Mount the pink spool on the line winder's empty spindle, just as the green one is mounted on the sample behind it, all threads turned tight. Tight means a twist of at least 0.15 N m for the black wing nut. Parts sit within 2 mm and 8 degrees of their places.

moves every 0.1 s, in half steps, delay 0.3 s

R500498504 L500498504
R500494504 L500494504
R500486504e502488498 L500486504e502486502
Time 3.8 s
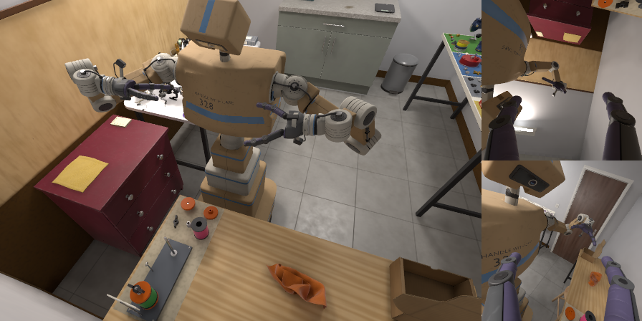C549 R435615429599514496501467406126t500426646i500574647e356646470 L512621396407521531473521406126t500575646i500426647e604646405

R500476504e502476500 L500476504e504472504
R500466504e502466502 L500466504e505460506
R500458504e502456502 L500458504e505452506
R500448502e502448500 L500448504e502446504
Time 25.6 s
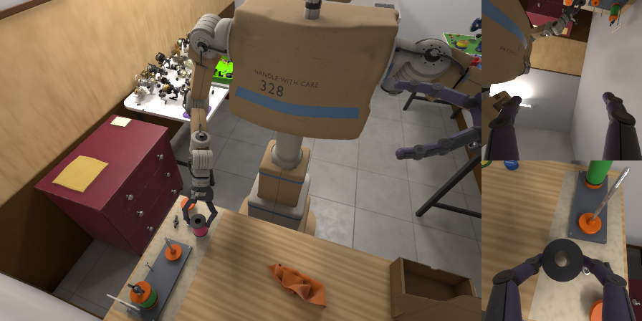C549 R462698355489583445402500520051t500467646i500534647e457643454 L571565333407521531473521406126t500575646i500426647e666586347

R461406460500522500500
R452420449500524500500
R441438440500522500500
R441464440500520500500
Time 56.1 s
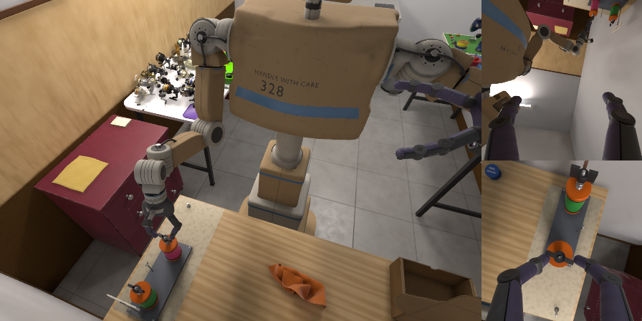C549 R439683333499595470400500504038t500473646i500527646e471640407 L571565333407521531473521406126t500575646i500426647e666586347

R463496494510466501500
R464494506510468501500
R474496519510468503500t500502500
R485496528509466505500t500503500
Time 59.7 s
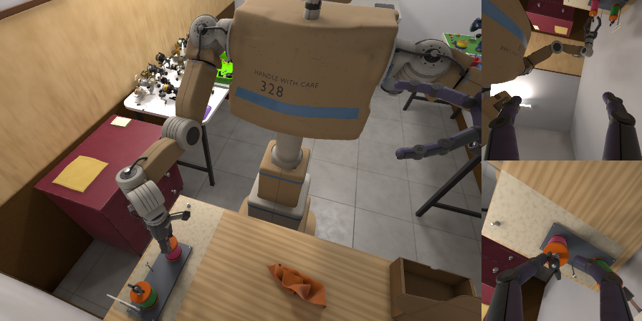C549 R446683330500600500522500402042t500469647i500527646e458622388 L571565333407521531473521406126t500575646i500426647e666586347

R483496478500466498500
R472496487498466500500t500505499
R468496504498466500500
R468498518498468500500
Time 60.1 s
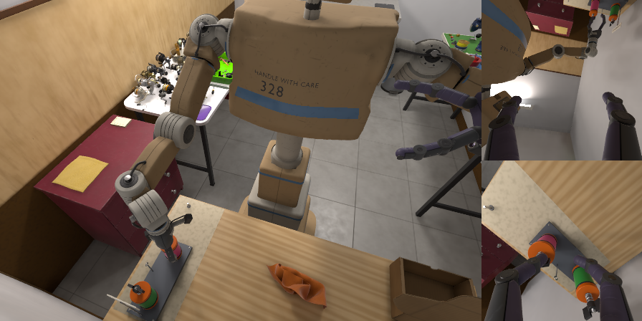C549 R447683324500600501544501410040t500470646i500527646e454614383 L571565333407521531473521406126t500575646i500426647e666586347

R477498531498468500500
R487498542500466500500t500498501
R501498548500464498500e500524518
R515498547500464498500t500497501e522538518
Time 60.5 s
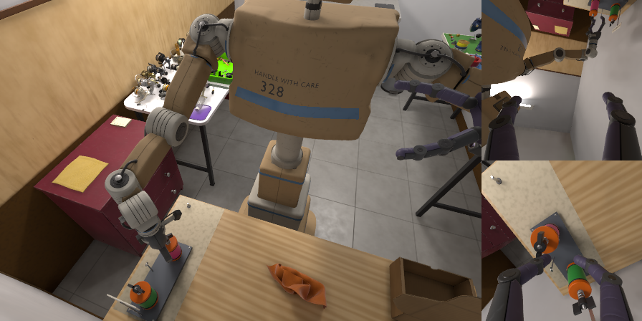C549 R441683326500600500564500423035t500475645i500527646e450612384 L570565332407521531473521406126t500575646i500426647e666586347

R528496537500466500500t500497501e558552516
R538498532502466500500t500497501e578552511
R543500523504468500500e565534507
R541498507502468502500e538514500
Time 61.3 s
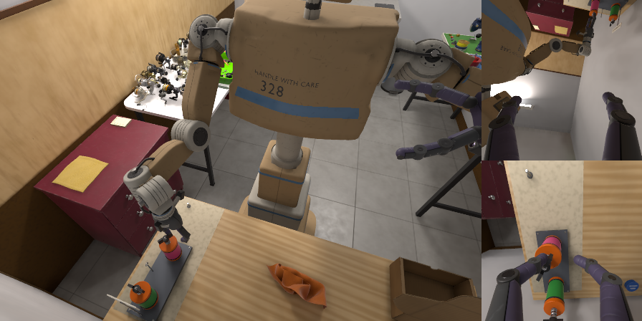C549 R450683335500600500592500460041t500469647i500527646e464625389 L571565333407521531473521406126t500575646i500426647e666586347

R478498480500466500500
R469498491498466500500
R462496506498466498500
R464496520498468498500
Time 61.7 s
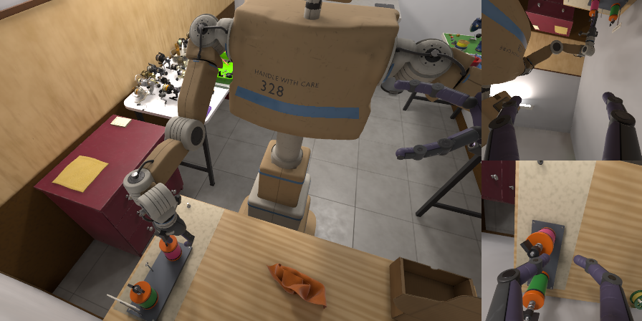C549 R450684329500600501599500486037t500474646i500527646e458620387 L571565332407521531473521406126t500575646i500426647e666586347

R469496530498480500500e491512513
R477498533500492500500t500498501e508522515
R483504526t500497501e506518513
R487508513e495508511
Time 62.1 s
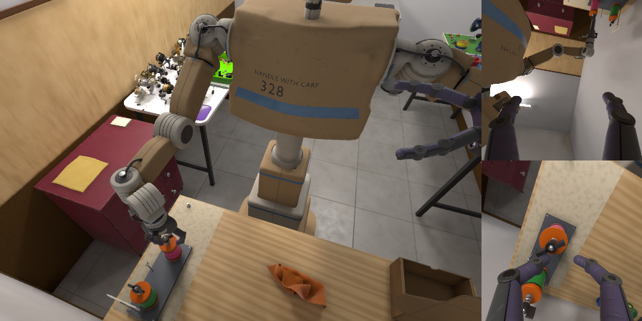C549 R443684331500600499600500507036t500474645i500527646e454619388 L570565333407521531473521406126t500575646i500426647e666586347

R493506507
R496500504
hold
Rt500505500i500495500
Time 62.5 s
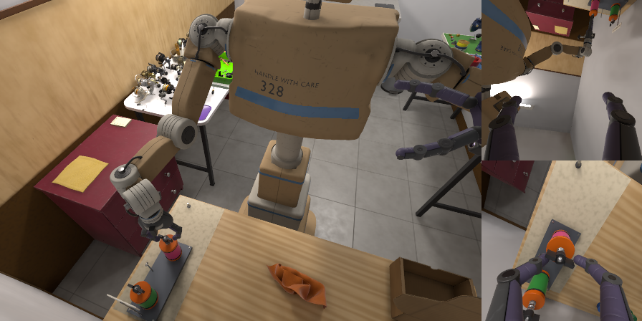C549 R441685334500600500600500508039t500472646i500527646e454622390 L571565333407521531473521406126t500575646i500426647e666586347

hold
Rt500506500
Rt500506500i500495500
Rt500506500i500495500
Rt500507499i500495500
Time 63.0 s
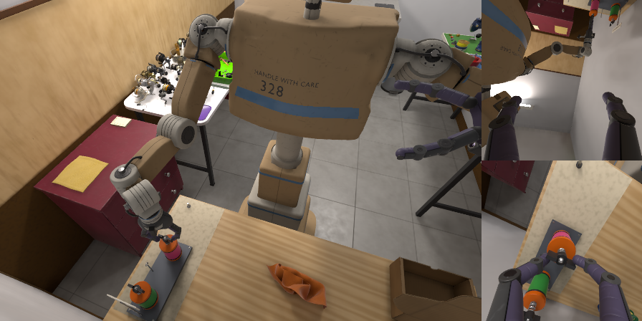C549 R441685334500600500600500508033t500474646i500524647e454622390 L571565333407521531473521406126t500575646i500426647e666586347

Rt500507499i500495500
Rt500505498i500494498
Rt500511495i500485494
Rt500513495i500483493
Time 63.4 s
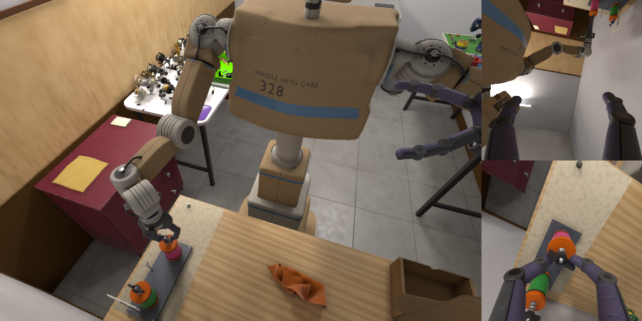C549 R441685334500600500600500508022t500481647i500520647e454622390 L571565333407521531473521406126t500575646i500426647e666586347

Rt500513495
hold
hold
R502496504500544500500t500515494i500482493e519518508
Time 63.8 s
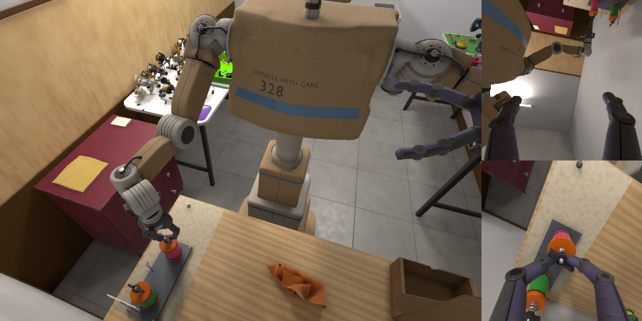C549 R440685334500600500600500508015t500484646i500515645e454622390 L570565333407521531473521406126t500575646i500426647e666586347

R502496504500588500500t500512495i500486494
R505496506500608500500t500513495i500484494
R505496506500610500500t500516493i500481491
R505496506500612500500t500519491i500477489
R506496503500608502500t500522490i500474487
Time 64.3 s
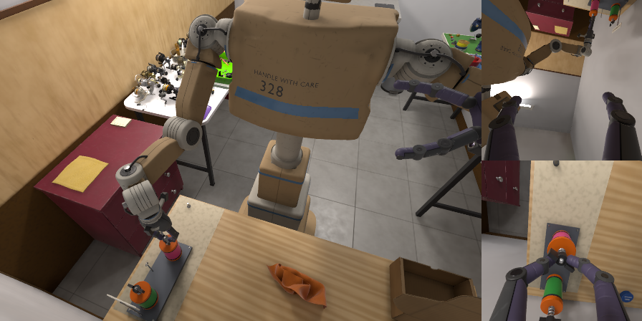C549 R440685334500600500595500470014t500484646i500515645e457625392 L570565333407521531473521406126t500575646i500426647e666586347

R506496503500590502500t500524488i500471484
R506496503498570500500t500526486i500468481
R508496503498562500500
R508496503500560500500
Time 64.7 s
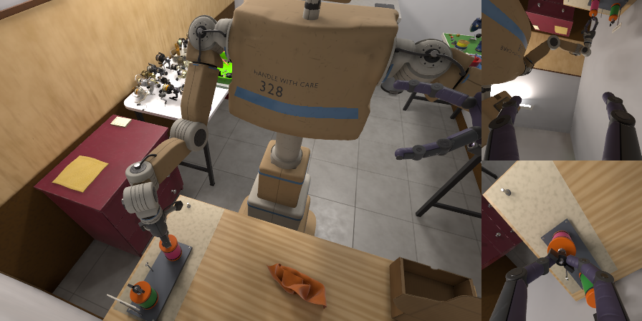C549 R440686334500600501541501409013t500484645i500514645e462630395 L570565333407521531473521406126t500575646i500426647e666586347

R508496503500558500500t500525487
R508496501500558500500
R508496501500558500500
R508496501500560500500
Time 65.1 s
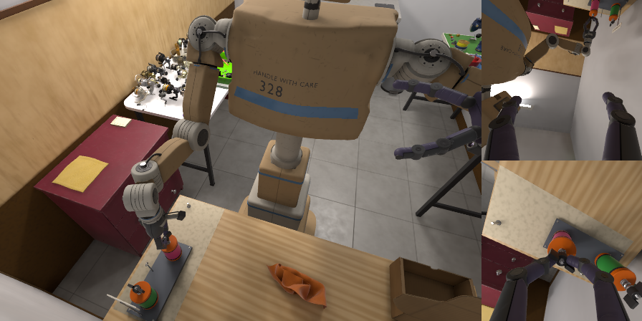C549 R440686334500600500500500400013t500485645i500515645e463632397 L570565333407521531473521406126t500575646i500426647e666586347

R510496501500560500500
R510496499500558500500
R510496499500560500500
R510496499500560500500
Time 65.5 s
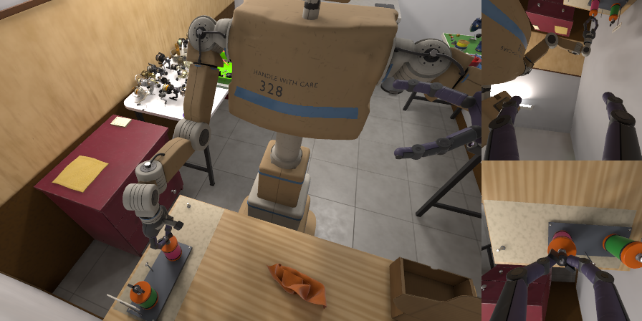C549 R441686334500600500459500409013t500485645i500515645e464632398 L570565333407521531473521406126t500575646i500426647e666586347

R510494497500560500500
R508494497500560500500
R508496497498558500500
R508496497498556500500
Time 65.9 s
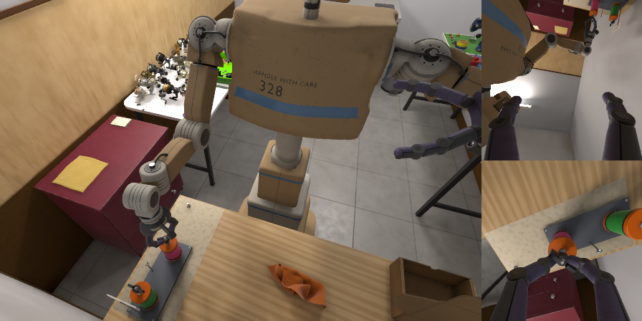C549 R441686334500600501425500434013t500486645i500516645e464633398 L570565333407521531473521406126t500575646i500426647e666586347

R508494497500544500500
R508494495500530500500
R500498502500486500500
hold
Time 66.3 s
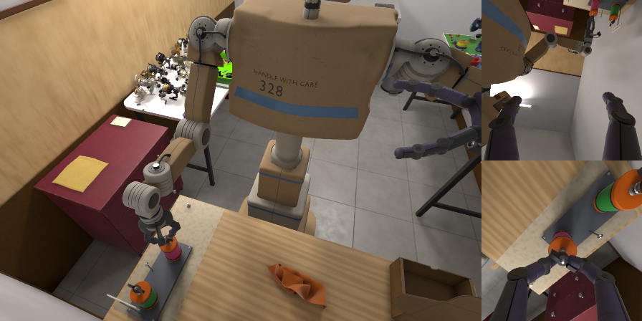C549 R441686334500600501406500465013t500487645i500516645e464633398 L570565333407521531473521406126t500575646i500426647e666586347

Rt500522488i500465480
hold
hold
R498498504
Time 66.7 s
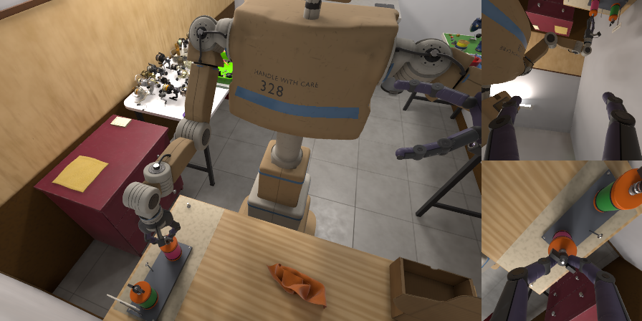C549 R441686334500600501409500459013t500486645i500516645e464633398 L571565333407521531473521406126t500575646i500426647e666586347

hold
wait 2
Rt500514493i500477490
Rt500502499i500496499
Rt500498500i500501500
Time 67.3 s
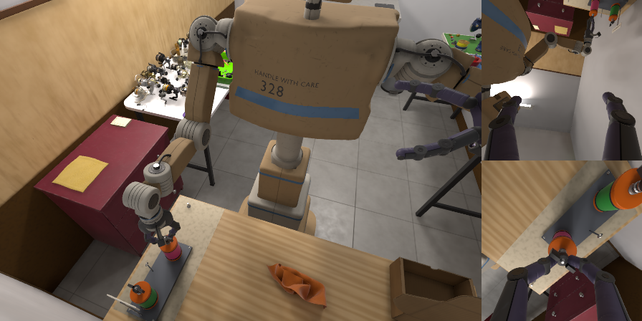C549 R441686334500600501409500459016t500485645i500517646e464633398 L571565333407521531473521406126t500575646i500426647e666586347

Rt500497500i500504500
R500498502
hold
R500490502t500490500i500509500
R500476502t500486501i500511501
R503464506498502500500i500510501
R503460512494508501500t500494501
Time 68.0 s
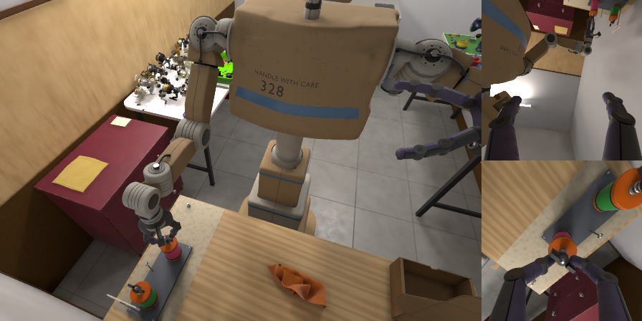C549 R441685334500600501409500459025t500480645i500522646e464633398 L571565333407521531473521406126t500575646i500426647e666586347

R506468521490514501500
R508478531486522500500
R510488539484526500500t500499500
R513492541484528500500
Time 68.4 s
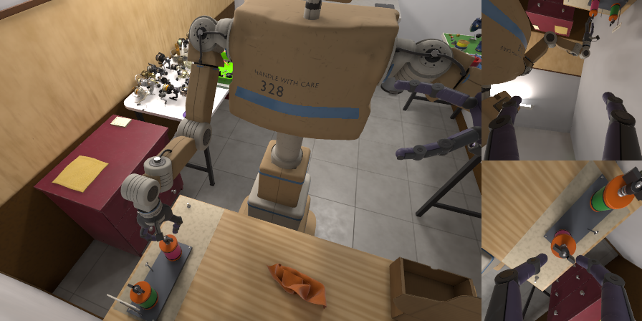C549 R442678336499600496407498464046t500468646i500531647e465635401 L571565333407521531473521406126t500575646i500426647e666586347

R513492541482530502500
R513492541482530502500
R513492541482530500500
R511494541482530500500
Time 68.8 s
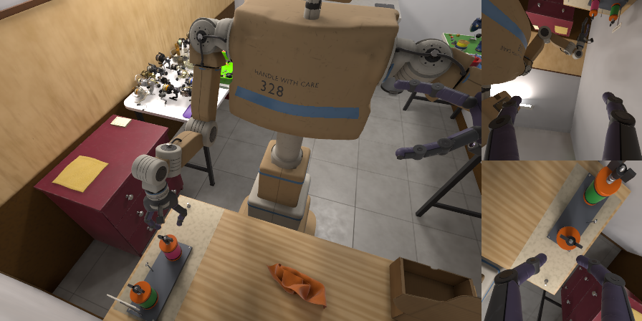C549 R444676343496599484401494484047t500468646i500531647e468642412 L571565333407521531473521406126t500575646i500426647e666586347

R512494539482528500500
R512494537484526500500
R509494529488520499500
R504496516494510501500
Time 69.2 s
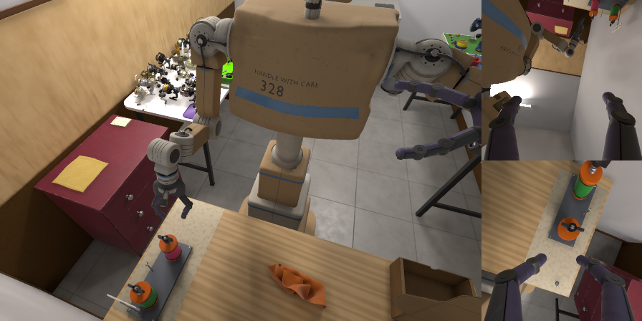C549 R447675351491596472400493506047t500468646i500531647e471646426 L571565333407521531473521406126t500575646i500426647e666586347

hold
R498498502500500500500
hold
hold
